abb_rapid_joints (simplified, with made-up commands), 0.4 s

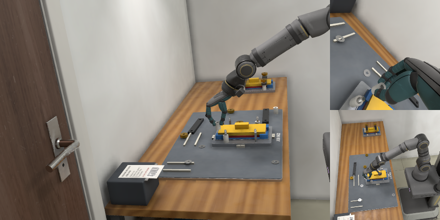R joints -1 8 4 112 -11 23 16, 523 35 851, 1 0 -100, 100 -4 1, 10, tips 13 27 104, 18 50 105, 3 50 105. Torso joints 389. Base. Camera 285 1287 1338, 30 -90 -31, -95 -27 -14
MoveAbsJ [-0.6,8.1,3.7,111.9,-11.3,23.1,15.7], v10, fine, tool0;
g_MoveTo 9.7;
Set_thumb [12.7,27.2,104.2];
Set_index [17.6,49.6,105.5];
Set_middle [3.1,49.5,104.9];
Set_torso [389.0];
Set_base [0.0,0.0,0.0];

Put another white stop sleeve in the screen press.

MoveAbsJ [5.1,2.4,-2.7,115.9,-12.5,24.9,18.1], v300, fine, tool0;
g_MoveTo 0.0;
Set_thumb [13.7,38.2,100.6];
Set_index [17.0,42.0,102.7];
Set_middle [3.4,46.0,103.4];
Set_base [-0.1,-0.1,0.0];
